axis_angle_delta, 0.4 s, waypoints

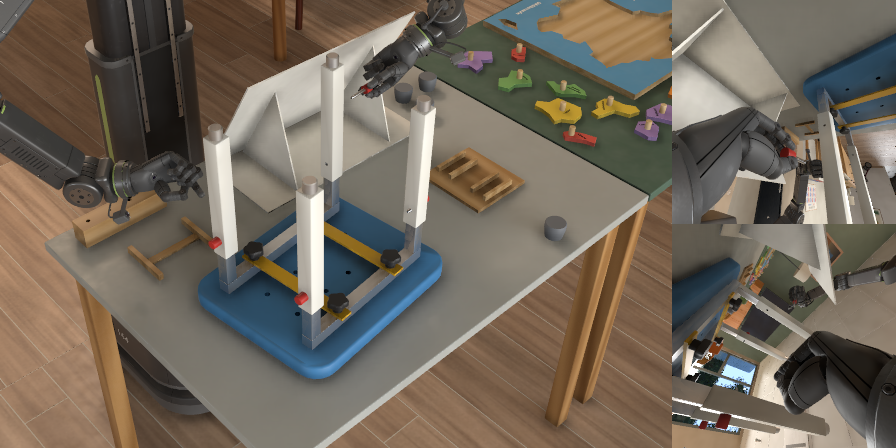R 413 -230 179, 99 14 -3, -12 96 26, 0, tips 18 37 67, 15 40 105, 5 37 63, -8 34 56, -18 33 50. L 437 142 237, 11 -99 0, 50 6 86, 7, tips 13 -28 104, 20 -47 105, 5 -49 105, -9 -36 47, -18 -35 43. Base. Camera 1479 -907 1203, -55 51 -66, 68 74 1

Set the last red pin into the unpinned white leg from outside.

right position: 0.0 0.0 0.0; thumb: -0.1 0.0 0.1; index: 0.0 0.0 0.0; middle: 0.0 0.0 0.0; ring: 0.0 0.0 0.0; little: 0.1 0.0 0.0
left position: 1.8 -2.6 -8.2; rotation: 0.55 -0.45 0.70 0.6; gripper: 0.0; thumb: 0.1 -1.4 -0.5; index: -0.1 0.7 -0.3; middle: 0.0 0.8 -0.3; ring: 0.0 0.0 0.0; little: 0.1 0.1 0.1
base: 0.0 0.0 0.0
